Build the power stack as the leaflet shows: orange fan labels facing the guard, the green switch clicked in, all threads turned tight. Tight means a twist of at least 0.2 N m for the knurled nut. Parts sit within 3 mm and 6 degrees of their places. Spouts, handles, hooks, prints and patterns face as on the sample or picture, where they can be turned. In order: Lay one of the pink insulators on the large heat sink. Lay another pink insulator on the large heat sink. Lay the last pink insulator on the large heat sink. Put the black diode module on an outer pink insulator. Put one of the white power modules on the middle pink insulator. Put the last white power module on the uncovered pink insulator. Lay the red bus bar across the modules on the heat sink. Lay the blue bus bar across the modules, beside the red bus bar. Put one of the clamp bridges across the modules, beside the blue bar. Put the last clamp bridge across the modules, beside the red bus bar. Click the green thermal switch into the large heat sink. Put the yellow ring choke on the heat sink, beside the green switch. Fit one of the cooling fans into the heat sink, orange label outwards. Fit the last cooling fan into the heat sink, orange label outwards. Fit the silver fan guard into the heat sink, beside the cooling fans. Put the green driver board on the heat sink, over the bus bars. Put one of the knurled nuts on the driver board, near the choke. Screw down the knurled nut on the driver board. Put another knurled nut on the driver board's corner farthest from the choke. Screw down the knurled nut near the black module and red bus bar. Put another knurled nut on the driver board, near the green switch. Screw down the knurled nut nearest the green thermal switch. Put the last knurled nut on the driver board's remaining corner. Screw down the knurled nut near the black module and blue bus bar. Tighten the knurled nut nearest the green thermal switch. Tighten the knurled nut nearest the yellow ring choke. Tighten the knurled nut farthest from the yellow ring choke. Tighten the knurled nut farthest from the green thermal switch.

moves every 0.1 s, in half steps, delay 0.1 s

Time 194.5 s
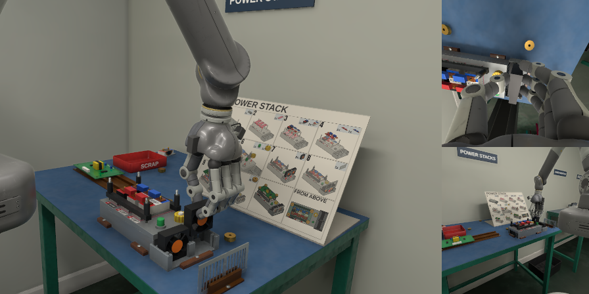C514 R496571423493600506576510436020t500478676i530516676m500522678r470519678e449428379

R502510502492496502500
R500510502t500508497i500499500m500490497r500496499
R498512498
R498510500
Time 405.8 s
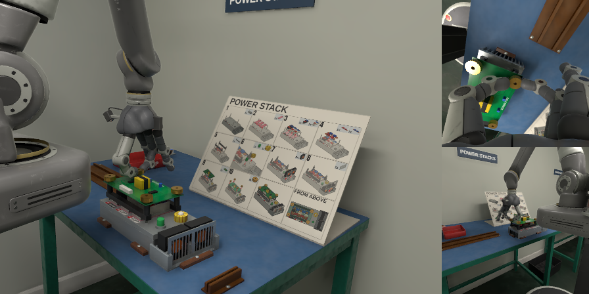C514 R452571464500600500559500581018t500478657i530595676m500520659r470603673e439421409

R500500500500602500500
R500500500500602500500m500491496
R498500500500602500500t500502499m500496498r500502499
R500500500500602500500t500499500m500501500r500501500
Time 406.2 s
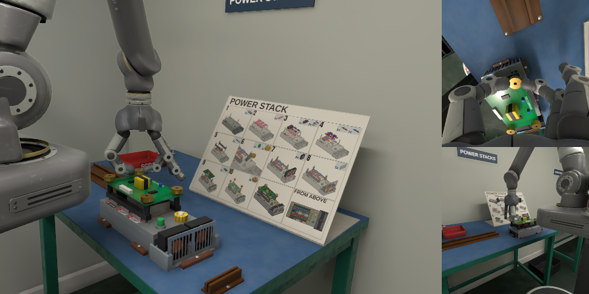C514 R452571464500600500599500514019t500478657i530594676m500520660r470603673e436421410

R500500500500546500500t500498500m500502500
R500500500500460500500t500497500m500503500
R500500500500410500500t500496500m500503500r500499501
R500500500500398500500i500504498r500501499
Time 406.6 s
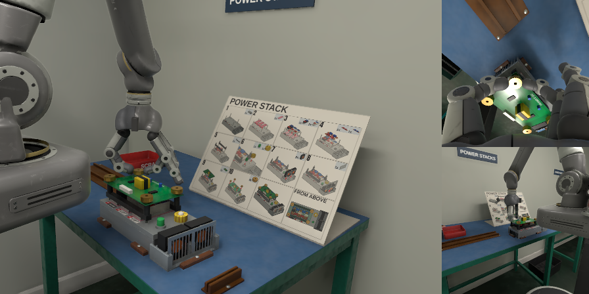C514 R452571465500600500597500525025t500475657i530594676m500523660r470603673e436421410

R500500500500396500500r500502499
R500500500500396500500i500514493r500511492
R500500500500398500500i500520488r500513491e522502492
R500500500500398500500i500519488r500512491
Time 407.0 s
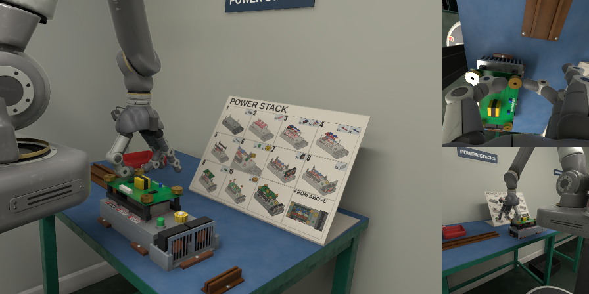C514 R452571465500600500549500587028t500473657i530607670m500524660r470609669e440422408

R500500500500398500500i500514490
R500500500500396500500i500510493r500505496
R500500498500394500500i500506495r500505495
R500500498500394500500i500504497r500505496
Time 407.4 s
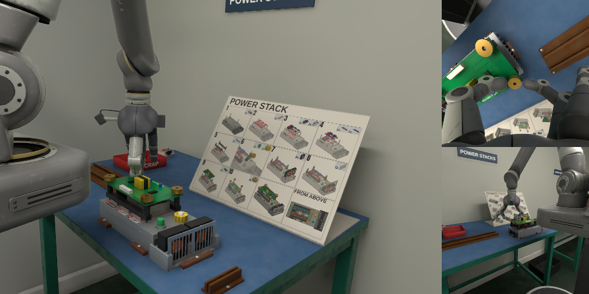C514 R452571465500600500470500595028t500473657i530623659m500524660r470617664e444422406

R500500500500394500500r500505496
R500500500500392500500i500501499r500504497e534510487
R500500500500392500500r500505496
R502500500500392500500t500508501m500495500r500504496
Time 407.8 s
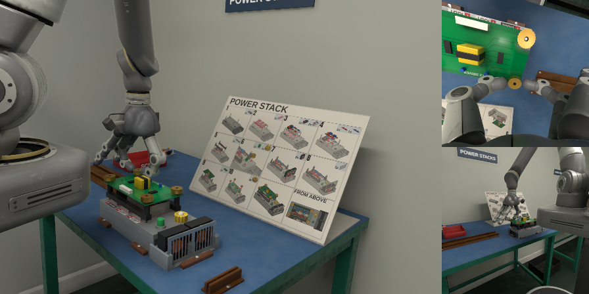C514 R452571464500600501409500541028t500473657i530624657m500524660r470622660e451424403

R500500500500392500500t500511500r500503497
R500500500500416500500t500506500m500495500
R500500500500460500500t500498500m500499500
Rt500500498i500498502m500495497r500502498
